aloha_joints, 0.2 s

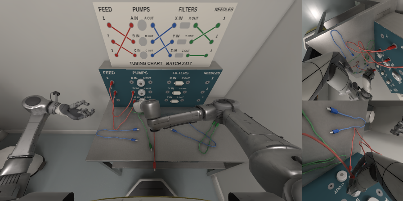R joints 60 29 -83 119 9 -74 -12, 595 47 180, 86 -22 -46, 1 91 -42, 2, tips 18 39 122, 19 65 123, 7 49 67, -11 47 60. L joints 7 44 12 88 -71 99 -70, 498 335 256, 18 -96 21, 11 24 97, 17, tips 16 -28 122, 17 -74 123, 7 -47 80, -11 -44 71. Torso joints 786. Base. Head 0 46. Camera 137 2 686, 69 0 -72, 0 -100 0
[0.120, 0.772, 0.215, 1.528, -1.236, 1.725, -1.230, 0.16, 0.016, -0.028, 0.122, 0.017, -0.074, 0.123, 0.007, -0.047, 0.080, -0.011, -0.044, 0.071, 1.041, 0.514, -1.455, 2.070, 0.149, -1.299, -0.211, 0.02, 0.018, 0.039, 0.122, 0.019, 0.065, 0.123, 0.007, 0.049, 0.067, -0.011, 0.047, 0.060, 0.786, 0.000, 0.000, 0.000, 0.001, 0.802]

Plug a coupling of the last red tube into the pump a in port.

[0.119, 0.775, 0.211, 1.526, -1.234, 1.722, -1.230, 0.17, 0.016, -0.027, 0.122, 0.017, -0.074, 0.123, 0.007, -0.048, 0.080, -0.011, -0.044, 0.071, 1.207, 0.386, -1.408, 1.974, 0.402, -1.463, -0.270, 0.00, 0.022, 0.063, 0.110, 0.023, 0.043, 0.110, 0.007, 0.049, 0.067, -0.011, 0.046, 0.060, 0.786, 0.000, 0.000, 0.000, 0.000, 0.802]
